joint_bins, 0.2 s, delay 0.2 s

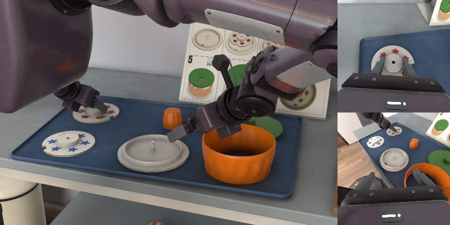R joints -20 83 -16 124 -23 12 -135, 375 -180 135, 31 73 -61, 92 -39 0, 110. L joints 46 55 -91 97 3 -40 -94, 565 226 28, 74 -3 -67, -5 -100 0, 50. Torso joints 736. Base. Camera -477 -595 599, 79 45 -41, 48 -88 -2

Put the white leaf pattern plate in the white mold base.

128 128 128 128 128 128 128 255 135 140 130 144 116 141 119 93 128 128 128 128
